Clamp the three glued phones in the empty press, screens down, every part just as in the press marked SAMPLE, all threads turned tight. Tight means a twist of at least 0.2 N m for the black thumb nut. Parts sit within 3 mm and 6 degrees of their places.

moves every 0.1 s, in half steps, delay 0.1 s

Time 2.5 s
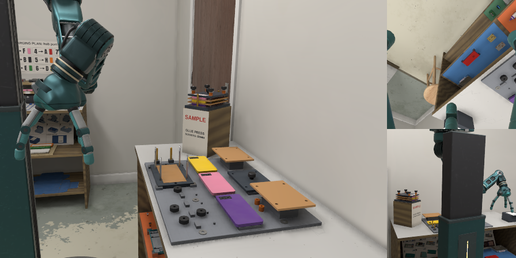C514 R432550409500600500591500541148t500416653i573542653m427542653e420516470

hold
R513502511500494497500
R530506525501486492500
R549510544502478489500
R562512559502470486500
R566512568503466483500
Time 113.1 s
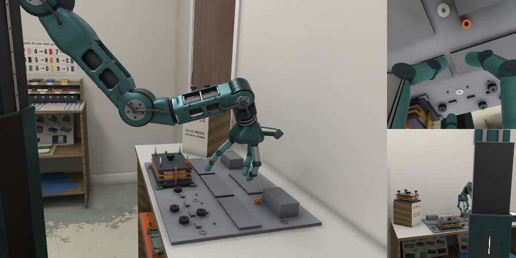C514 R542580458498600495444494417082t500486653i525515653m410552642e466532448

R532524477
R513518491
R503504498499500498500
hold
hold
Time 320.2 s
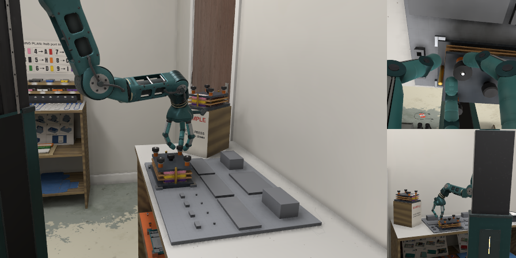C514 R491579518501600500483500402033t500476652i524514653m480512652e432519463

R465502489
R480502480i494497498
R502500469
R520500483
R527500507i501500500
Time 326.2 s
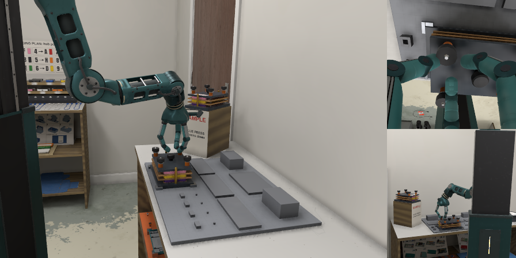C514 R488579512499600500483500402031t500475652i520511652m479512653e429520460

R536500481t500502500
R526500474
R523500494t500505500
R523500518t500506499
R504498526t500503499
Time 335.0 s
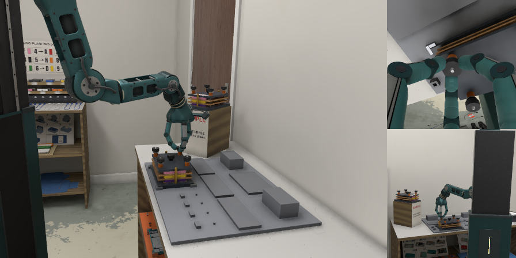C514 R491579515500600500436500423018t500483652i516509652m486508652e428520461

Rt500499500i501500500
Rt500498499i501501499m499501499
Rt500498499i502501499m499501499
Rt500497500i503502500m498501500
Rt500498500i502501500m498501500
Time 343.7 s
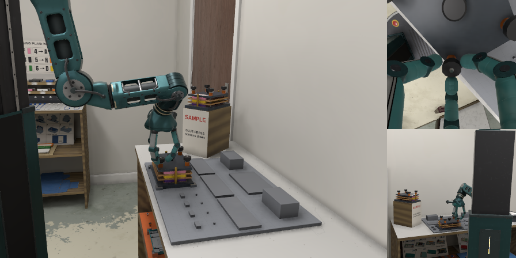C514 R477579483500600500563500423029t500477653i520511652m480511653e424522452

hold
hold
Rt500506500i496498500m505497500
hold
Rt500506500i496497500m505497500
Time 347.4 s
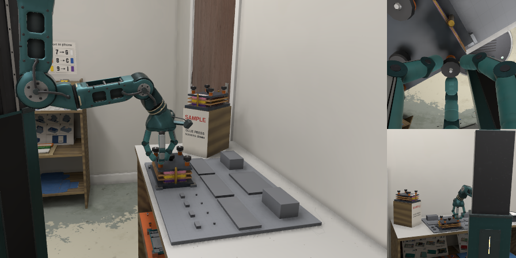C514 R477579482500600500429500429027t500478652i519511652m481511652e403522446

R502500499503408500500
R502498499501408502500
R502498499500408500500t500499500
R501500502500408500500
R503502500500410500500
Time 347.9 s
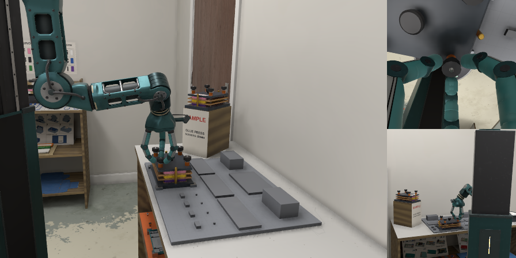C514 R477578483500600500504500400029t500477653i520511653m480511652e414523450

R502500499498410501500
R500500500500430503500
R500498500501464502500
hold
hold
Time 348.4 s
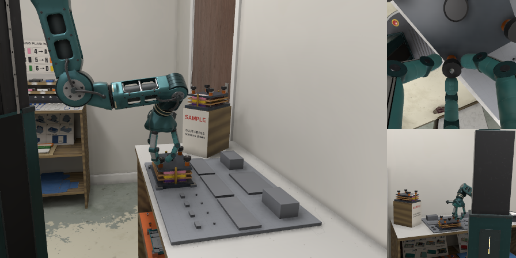C514 R477579483500600500564500423029t500477653i520511653m480511652e425522452

hold
Rt500505500i496497500m504498500
hold
Rt500505500i495497500
Rt500501500i500500499m504498501
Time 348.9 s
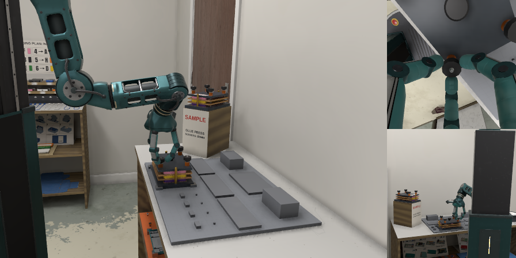C514 R477578482500600500564500423024t500480653i518510653m483510652e425522453

Rt500505498i494497497m504497498
Rt500514493i483490490m515491491
Rt500521489i474485484m524486484
Rt500517491i479488487m519489488
R498500501498520501500i480488488
R498500501498556501500
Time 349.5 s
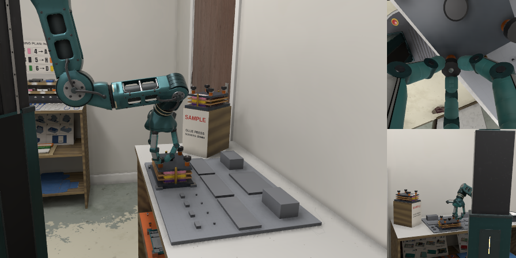C514 R478579482500600500564500423019t500482652i516509652m485508652e425522452

R500500500500584500500
R500500500499594498500t500519490i477487486m521488486
R502500499499594498500t500520489i474485483m523487484
R503500498499594498500t500522488i470482479m524486483
R499500496500594500500m526485481
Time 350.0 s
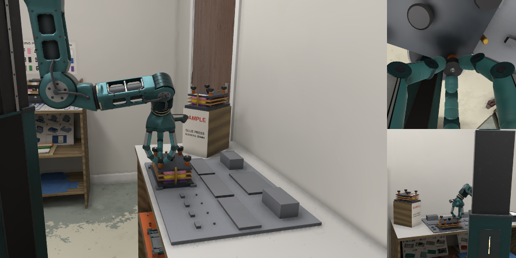C514 R477579483500600499502499400019t500483651i516509652m485509651e414523450

R496500498499594498500i473484481
R498500501500576497500i475485483m526485482
R501500502500540497500
Ri472483480m524486484
hold
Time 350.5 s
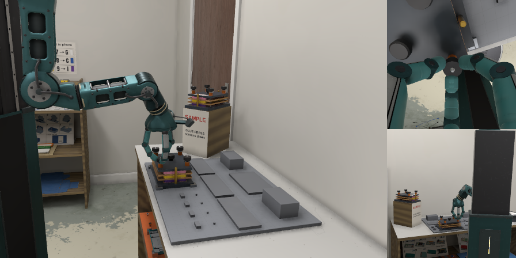C514 R477579483500600500440500420018t500483652i517510653m486508650e405522447

hold
R501502494498538501500
R501502494497568500500
R498502497500554500500i472483480m527485482
Ri474484481
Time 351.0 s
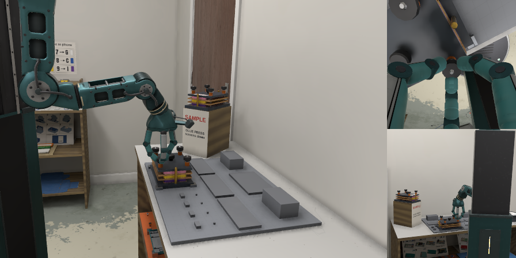C514 R478579482500600499424499436018t500484652i515508652m484509652e404522446

hold
hold
Rt500518491i480488487m520488487
Rt500506498i493496497m507496497
Rt500499500i501500500m499500500
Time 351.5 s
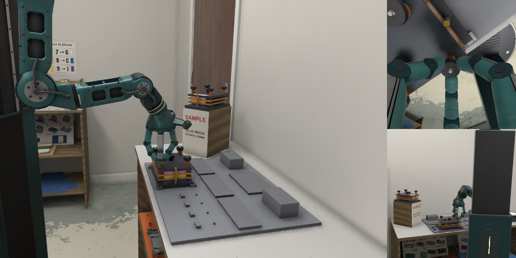C514 R477579482500600500418500443018t500481652i514508651m485509651e403522445

R501502502t500499500m499501500
Rt500499500i501501500m498501500
Rt500498500i501501500m498501500
Rt500497500i503501500m497502500
Rt500497499
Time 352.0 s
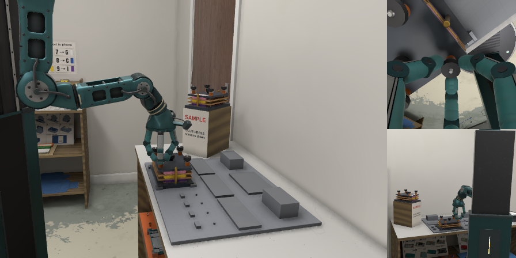C514 R477579483499600500418499443025t500478653i517510652m482510652e403522445

Rm499501500
Rt500499500i502501500m499501500
R500496500i502501500
R503480500500494500500
R508466501500486500500
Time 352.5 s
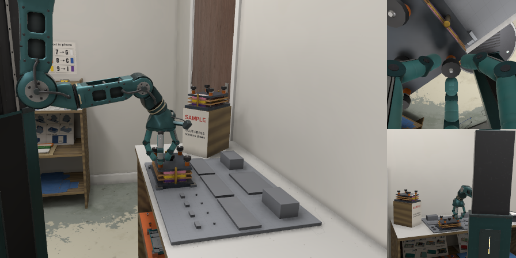C514 R477578483499600500418499443030t500476652i520511652m480512652e403522445

R517470503500476500500m499501500
R522482506500468500500
R525492507500462500500
R527498507500462500500i501500500
R526500506500462500500
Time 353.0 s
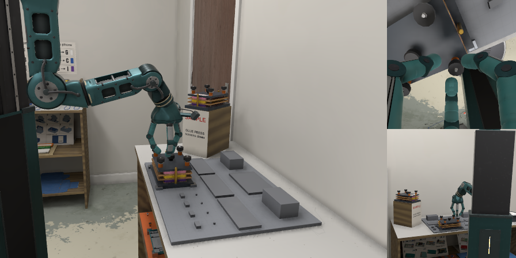C514 R482573484500600500436500423032t500476652i520512652m479512652e408523448

R525500507500462500500
R525500507500462500500
R525500507500462500500
R525500507501462502500
R525500507501462502500
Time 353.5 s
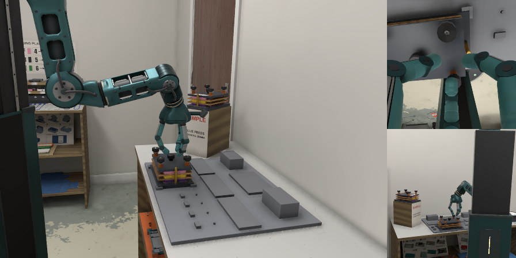C514 R489573486500600499466500406032t500476652i521512652m479512652e419522451

R525500507500464500500
R525500507500464500500
R524500505500462500500
R524500505500462500500
R522504506501466502500
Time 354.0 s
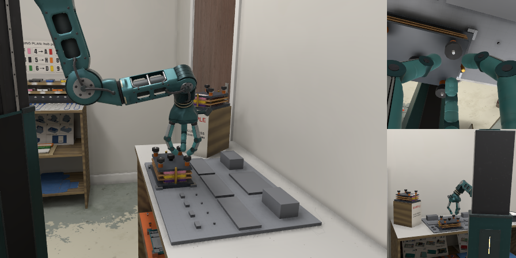C514 R495573487500600500500500400032t500476652i521512652m479512652e430520454

R519506506501472502500
R511504502500484500500
hold
hold
hold
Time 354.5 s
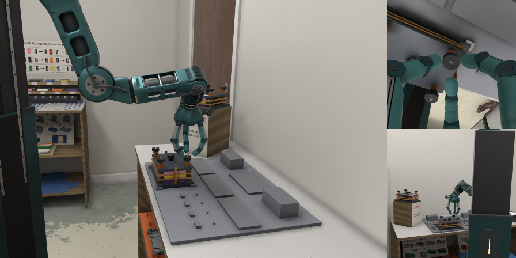C514 R499574488500600500517500401032t500476652i521512652m479512652e437518455

hold
R500504500500488500500t500501500i499499500m501499500
R501508502500476500500t500503499i497498499m503498499
R501508502500468500500t500501500i499499500m501500500
R500508500500466500500t500503499i497498499m502499499
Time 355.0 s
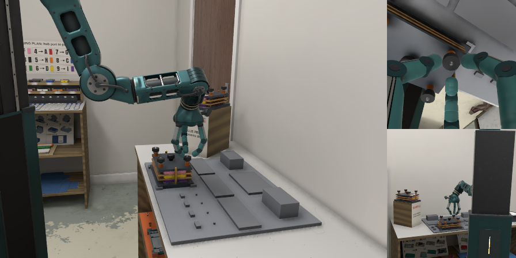C514 R499575488500600500528500404029t500477652i520511652m480511651e439518456

R500508500500466500500t500499501i501500501m499500501
R500508500500468503500
R500506500501468502500
R500508500500466500500
R500508500500466500500
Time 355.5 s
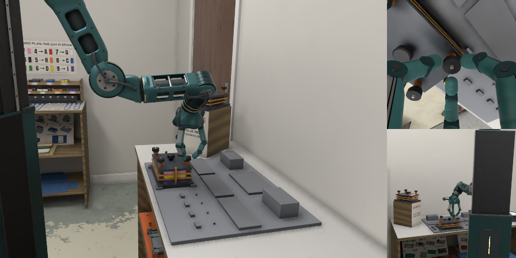C514 R499577488500600500555500417030t500477653i520511653m480512652e444516457

R500508500500468500500
R498506501500470500500
R498506501500472500500
R500504500500484500500
hold
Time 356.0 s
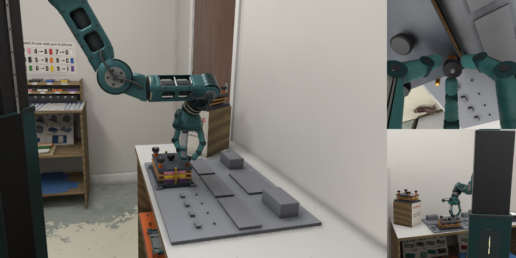C514 R498579488500600500576500435030t500477653i520511653m480512652e448514459

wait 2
Rt500506500i496497500m504498500
hold
Rt500506500i495497500m504498500
Rt500501499i500500499m504497500
Ri500500499m505497500
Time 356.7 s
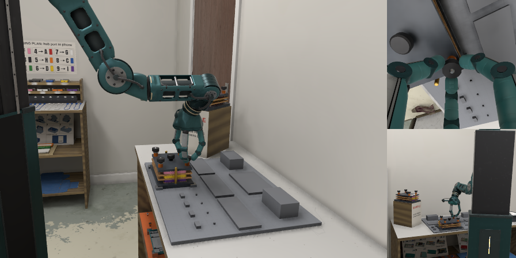C514 R499579488500600500576500435023t500481653i518510653m483510653e449513459

Rt500510496i488493494m510494495
Rt500518492i478487488m518490489
Rt500519491i477486487m519489487
R500500500500522500500
R500498500500562500500m519489488
R499496498500590500500i479487488
R499498498499602498500i479488488
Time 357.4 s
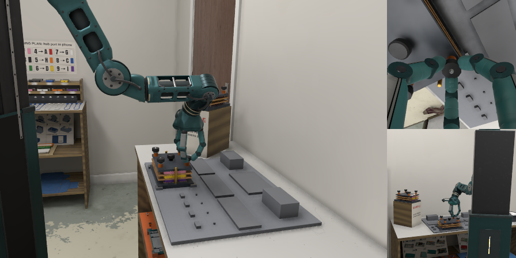C514 R499579488500600500562500421019t500482653i516509652m485509652e446515458

R500498500499604498500t500521489i477486485m521488485
R500498500500604500500t500523488i474484483m524486483
R500498497502604499500t500525486i472483480m526485481
R500498497500604497500i472483481
R499498498499604498500i473483481
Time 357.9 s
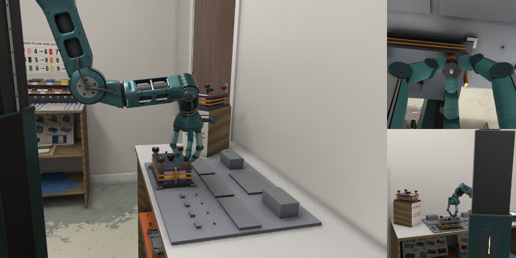C514 R499579488499600500474500404018t500482653i515509652m485508652e431520454

R500498497499604498500i473483481
R502498499499582498500
R500498497499542498500i472482480
R499498496499514498500
hold
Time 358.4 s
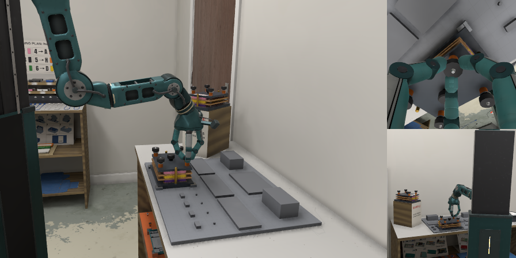C514 R499579489500600500416500446018t500484652i517510653m486508651e423522454

Rt500523487i471482480
Rt500512494i484490491m514492492
Rt500499500i499500500m501500500
Ri501500500m499500500
Rt500499500i501501500m499501500
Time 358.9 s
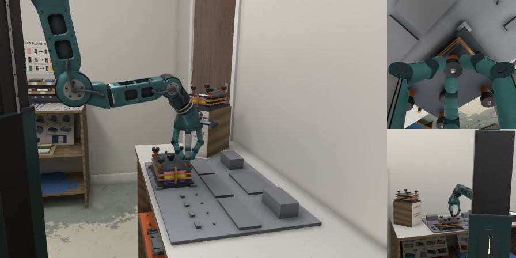C514 R499579489501600500415501447021t500482653i518510653m485509652e422522454

R499500496t500499499i501501499m499501499
Rt500498499i502501499m499501499
Rt500497499i503501500m498501499
Rt500497500m498501500
Rt500499500
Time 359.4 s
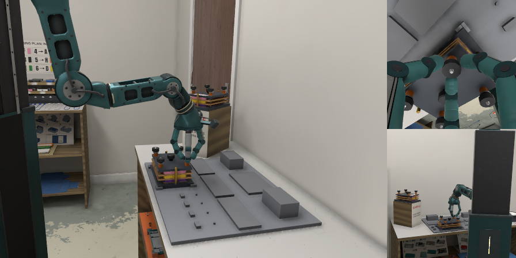C514 R499579488501600500415501447027t500479652i520512652m482511651e422522454

Rt500499500
R500500500500478503500
R499500498500438503500i499500500
R500500500500408500500m499500501
R503500500502398499500
R503500500502396499500
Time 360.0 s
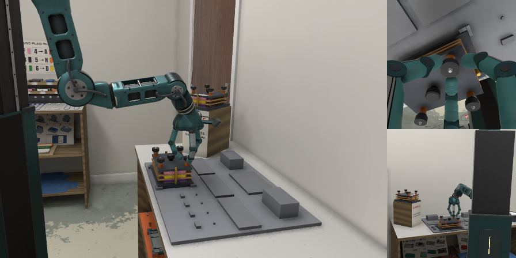C514 R498579488500600499441499419029t500477652i520512653m481511652e425521454

R502498499500396500500
R502498499501396502500
R503500500501396502500
R503500500500396500500
R500500500498398501500
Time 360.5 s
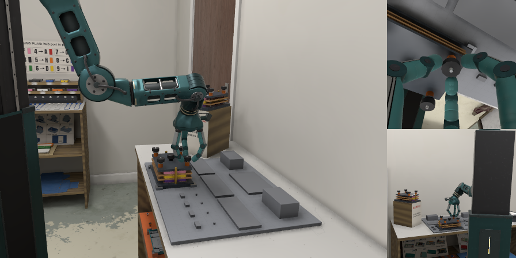C514 R499579488500600500531500405029t500477652i520512653m480512653e440518456

R500498500498420501500
R498498501500460503500
R498500501
R500500500500500500500
hold
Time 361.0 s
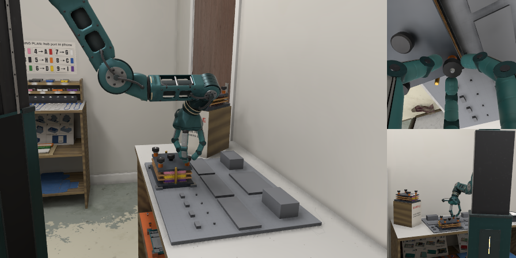C514 R499579488500600500576500436029t500477652i520512653m480512653e449513459

hold
R502500499t500504501i495497500m504497500
hold
Rt500504500i495497500m505497500
Rt500503500i499500500m505497500
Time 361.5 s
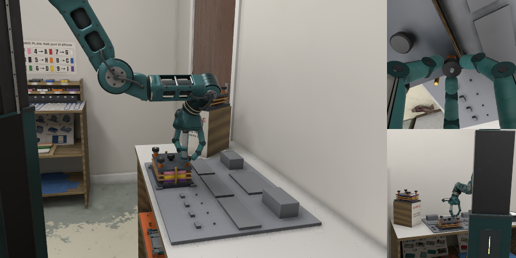C514 R499578488500600500576500435024t500480653i518510653m483510653e449513459

Rt500505498i493496497m505497498
Rt500514494i482490490m516491491
Rt500518490i476486485m521488486
Ri478487486
R500500500500522500500m519489488
R500500500499560498500t500517492
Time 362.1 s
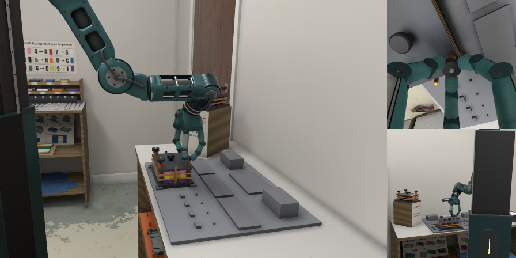C514 R499579488500600500576500435019t500482652i516509652m485508652e449513459

R500500500499590498500
R500500500502600499500i480488488
R500500500502602499500
R500500500502602499500t500518491i478487487m520488487
R500500500500602500500t500521489i476485484m523487484
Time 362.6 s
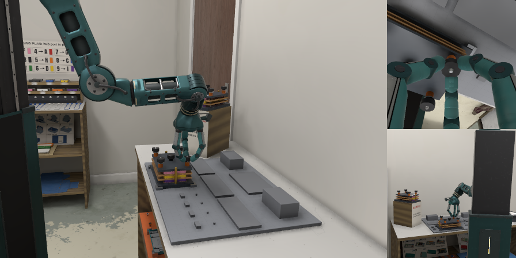C514 R499579488500600500512500401019t500482652i515509652m485508652e437519455

R502500499499602498500t500523488i473484482m525485482
R502498499500580497500t500524487i473483481m526484481
R502498499500542497500
Rm526484481
hold
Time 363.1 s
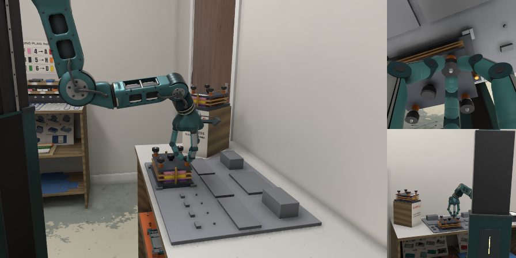C514 R499579488500600500443500418018t500482652i515509652m486508652e425521454

hold
Rt500513494i486491492m514491492
Rt500500499i499500500m501500500
Rt500499500i501500500m499500500
Rt500498500i501501500m499501500
Ri501501499m499500499
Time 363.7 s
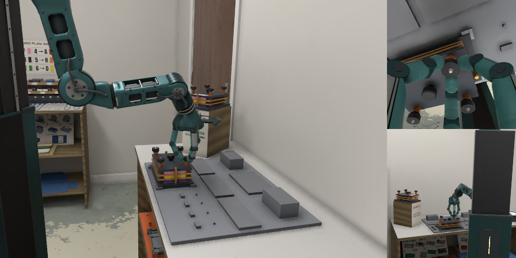C514 R499579488501600500442500418022t500480653i516509653m483510653e425521454

Rt500498499i502501499m499501499
Rt500497500i502501500m499501499
Rt500498500i502501500
R498500501501478502500
R498502501500438500500t500501500
R502500499500410500500i501501500m499501500
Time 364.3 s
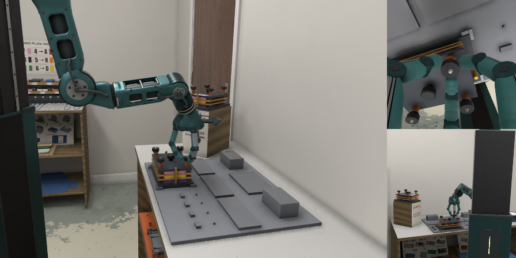C514 R499579488500600500447500415027t500477652i518511652m481511652e426521454

R502500499500400500500t500500501
R503500500501398502500t500499500
R500500500500398503500
R500498500498398501500m500500501
R500500500500398500500
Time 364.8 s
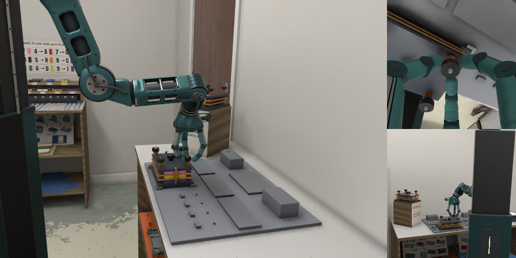C514 R499579488501600500532500405029t500477652i519511652m480511652e440518456

R501500502501420502500
R500498503500460503500
hold
hold
hold
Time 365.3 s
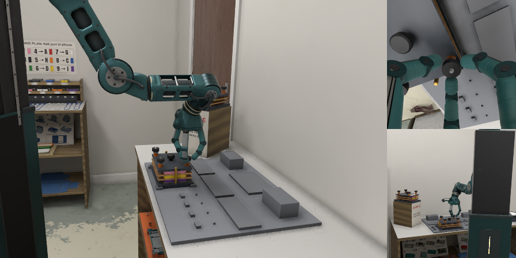C514 R499579488500600500577500436029t500476652i519511652m480511653e449513459

Rt500505500i496498500m505497499
hold
Rt500505500m505497500
Rt500505500i501500500m499500500
Rt500508496i490494495m510494494
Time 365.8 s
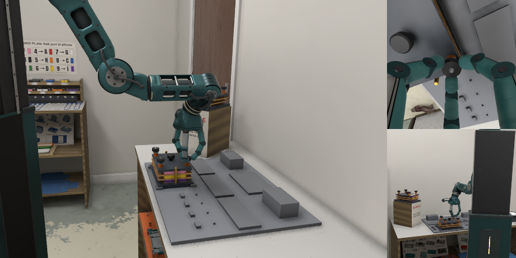C514 R499578488500600500576500436022t500481653i517510652m483510653e449513459

Rt500516492i479488488m521488487
Rt500522487i471483480m529483480
R502500499m527484481
R502500499500522497500t500519489i476486484m524486484
R502500499500562497500t500514493i481489489m519489489
R502500499500592500500t500516491i478488486m521488487
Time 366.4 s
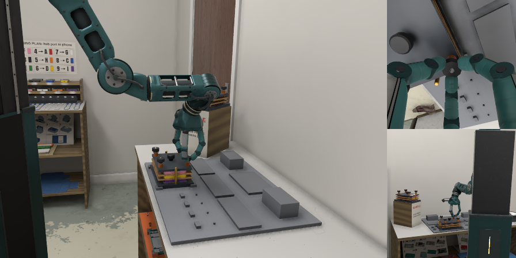C514 R499579488500600500573500432018t500483652i516509652m485509651e448514459

R502500499500604500500t500519490i475486484m524487485
R502500499500604500500t500521488i473484481m526485482
R500500497502604499500
R502500496502606499500m525486483
R499500496500606500500m526485482
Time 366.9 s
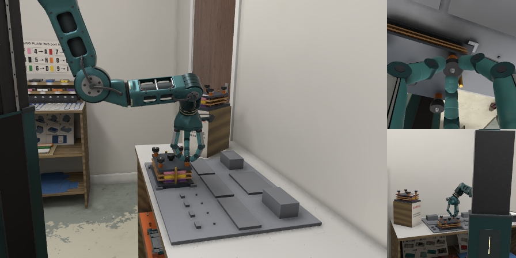C514 R499579488500600500495500400018t500483652i516509652m485509651e434520455

R498498501500584497500i475486483
R501498502502544496500i477487484m525486483
hold
R503500498i474484482m524486483
hold
